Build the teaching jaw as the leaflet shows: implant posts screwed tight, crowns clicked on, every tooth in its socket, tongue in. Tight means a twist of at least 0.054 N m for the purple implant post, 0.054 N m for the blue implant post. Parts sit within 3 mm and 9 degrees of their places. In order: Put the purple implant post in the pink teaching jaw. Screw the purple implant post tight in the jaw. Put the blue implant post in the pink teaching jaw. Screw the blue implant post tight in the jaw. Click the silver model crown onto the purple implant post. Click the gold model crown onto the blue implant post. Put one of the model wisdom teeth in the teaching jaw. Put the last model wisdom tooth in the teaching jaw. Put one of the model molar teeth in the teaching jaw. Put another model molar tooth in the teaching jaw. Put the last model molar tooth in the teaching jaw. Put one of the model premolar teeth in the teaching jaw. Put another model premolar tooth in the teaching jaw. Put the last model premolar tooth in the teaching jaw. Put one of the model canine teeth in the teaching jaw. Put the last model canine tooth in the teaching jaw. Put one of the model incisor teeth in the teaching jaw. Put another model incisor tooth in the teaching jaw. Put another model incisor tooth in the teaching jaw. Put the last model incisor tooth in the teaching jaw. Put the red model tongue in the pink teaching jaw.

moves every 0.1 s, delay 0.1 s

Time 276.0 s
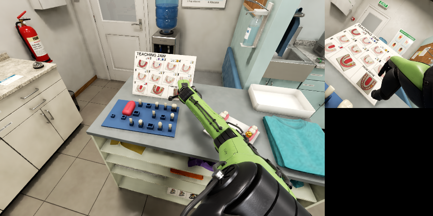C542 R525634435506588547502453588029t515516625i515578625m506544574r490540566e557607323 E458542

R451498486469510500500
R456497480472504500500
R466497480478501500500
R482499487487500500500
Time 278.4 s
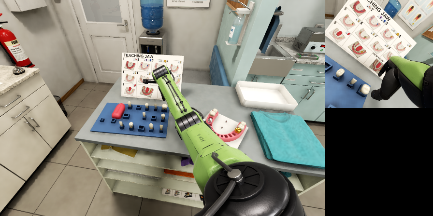C542 R503636426509600499513500599029t515516625i515578625m506544574r490540566e523599334 E458542

R499540498
R500535499501500502500
R500527500
R500518500
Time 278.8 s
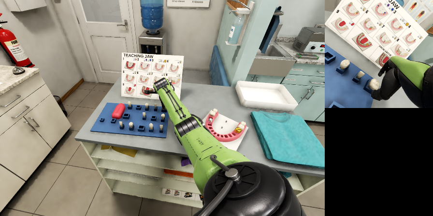C542 R503651425507600499513500599029t515516625i515578625m506544574r490540566e523603332 E458542

R500509500500500501500
hold
hold
hold
hold
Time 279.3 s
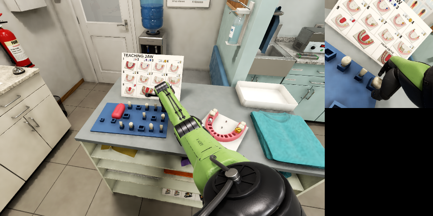C542 R503654425506600499513500599029t515516625i515578625m506544574r490540566e523603332 E458542

Rt500504500i500496500
Rt500505500
Rt500505500i500496500
Rt500505500i500496500
Rt500504500i500496500
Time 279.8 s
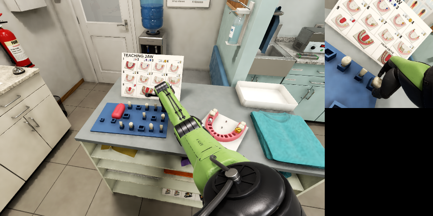C542 R503654425506600499513500599021t515522625i515573625m506544574r490540566e523603332 E458542

Rt500505500i500496500
Rt500505500i500496500
Rt500505500i500496500
Rt500500499i500496500
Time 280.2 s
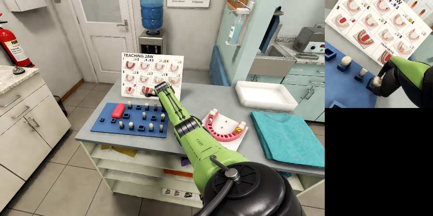C542 R503654425506600499513500599015t515526625i515569625m506544574r490540566e523603332 E458542

Rt500504498i500497499m500500499r500500499
R500499500t500505499i500497499m500500497r500500497
R500496499t500506499i500497499
R500492499500500499500m500500497r500500497
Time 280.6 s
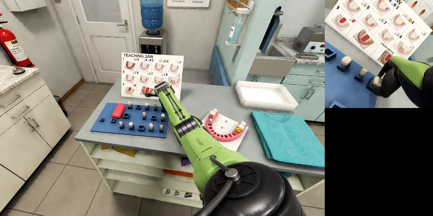C542 R503653425507600499513500599014t515527624i515569625m507544572r490540563e523603332 E458542

R500490499m500500497r500501498
R499489500r500501498
R500490500
R500489500500500499500
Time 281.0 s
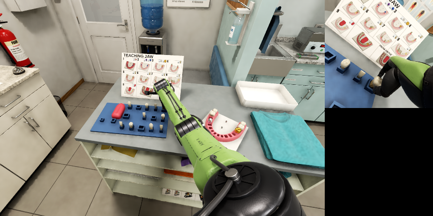C542 R503649425507600499513500599014t515527624i515569625m507544569r490541561e524603332 E458542

R500483500
R500475500500500499500
R500468500
R499467500500500499500
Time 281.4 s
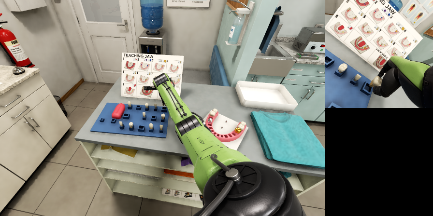C542 R503641425509600499513499599014t515527624i515569625m507544569r490541561e524602333 E458542

R499478499
R500492499
hold
hold
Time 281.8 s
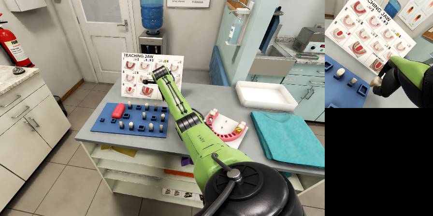C542 R503633425510600499513499599014t515527624i515569625m507544569r490541561e524600334 E458542

R519500498497510501500
R539500495495521502500
R552500493495528503500
R558500490495531502500
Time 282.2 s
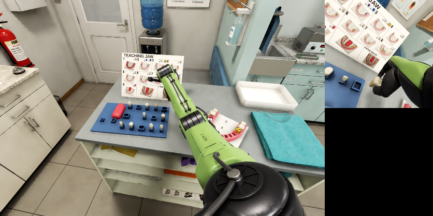C542 R516633423506600492538505592014t515527624i515569625m507544569r490541561e530597336 E458542

R559500488496533501500
R559500486497533500500
R559500484497534499500
R558499483498534498500
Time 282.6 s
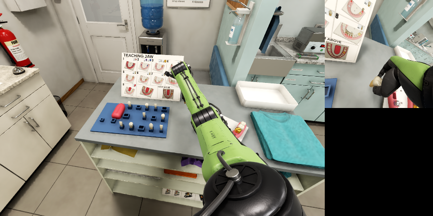C542 R538634418499599486574510567014t515527624i515569625m507544569r490541561e537595336 E458542

R558499481499534497500
R557500479500534496500
R555500478501533495500
R551499478501532495500
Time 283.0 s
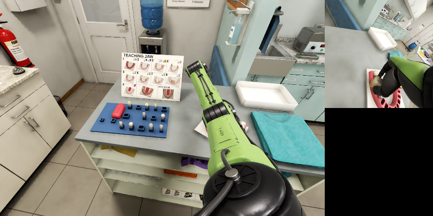C542 R563634411496599487597507522014t515527624i515569625m507544569r490541561e546590337 E458542

R544499479501527495500
R534499482501521495500
R519500489501512497500
R506500495500504499500
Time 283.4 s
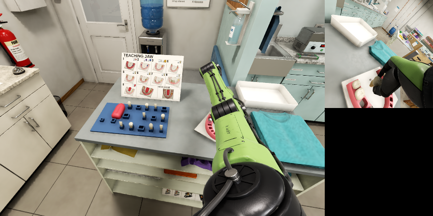C542 R581633403498600490599500484014t515527624i515569625m507544569r490541561e553586337 E458542

hold
hold
B501500501
R500500500500500500500 B503500506
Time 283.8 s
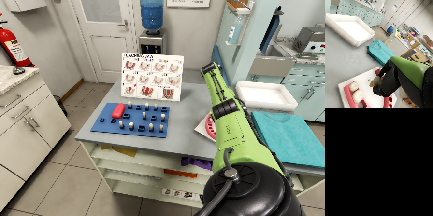C542 R581633402499599490599500484014t515527624i515569625m507544569r490541561e553586337 E458542

B509500515
B516500527
R496500501 B522501538
B527501549
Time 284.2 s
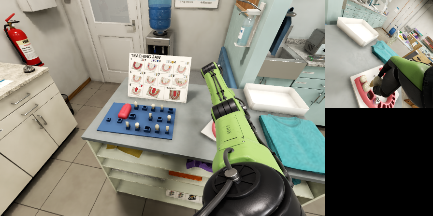C542 R581633403498599490599500483014t515527624i515569625m507544569r490541561e555586336 E458542

R497500501 B533502556
R498499500 B538502563
B541503569
B544503574
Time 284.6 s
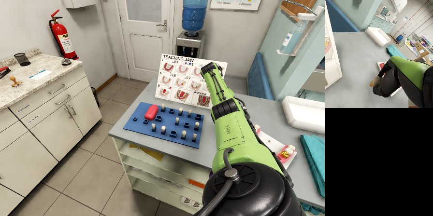C542 R580633402498599490599500484014t515527624i515569625m507544569r490541561e553586337 E458542

B546503577
B547504579
B547504580
B547504577
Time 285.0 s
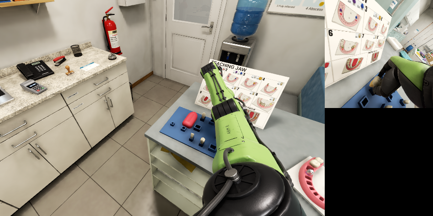C542 R580634402498599490599500484014t515527624i515569625m507544569r490541561e553586336 E458542

B545503573
B542503570
B538503564
B534502557
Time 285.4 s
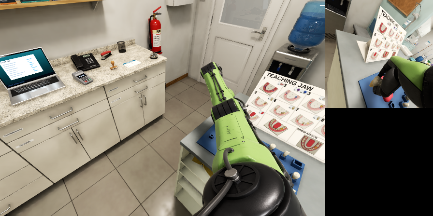C542 R580634402499599490599500484014t515527624i515569625m507544569r490541561e553586336 E458542

B530502547
R502499499 B524501539
B518501529
B511501518
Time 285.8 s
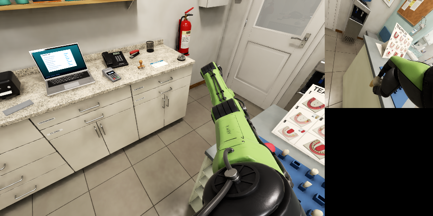C542 R581634402499599490599499484014t515527624i515569625m507544569r490541561e554586336 E458542

R502499499 B505501508
R503499498 B501501498
B500501489
B499501480
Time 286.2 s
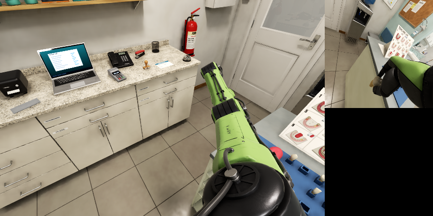C542 R581633402499599490599499483014t515527624i515569625m507544569r490541561e553586337 E458542

B500501471
R501499500 B500501463
B500501455
B500501447
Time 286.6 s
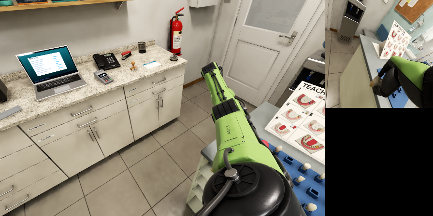C542 R581633402499599490599499483014t515527624i515569625m507544569r490541561e554586336 E458542

R501500499 B500501441
B500501435
B500501430
R501499499 B500501425
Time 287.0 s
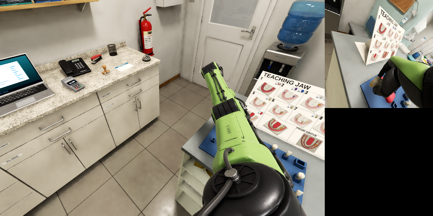C542 R582633402499599490599500483014t515527624i515569625m507544569r490541561e554586336 E458542

B501501422
B501501420
B501501418
B500501418
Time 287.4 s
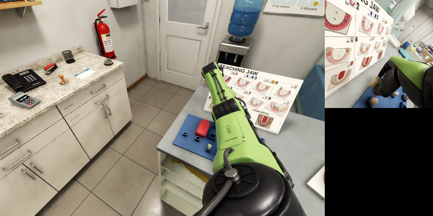C542 R582633402499599489599500483014t515527624i515569625m507544569r490541561e554586336 E458542

B500501418
B501501420
B501501423
B501501425
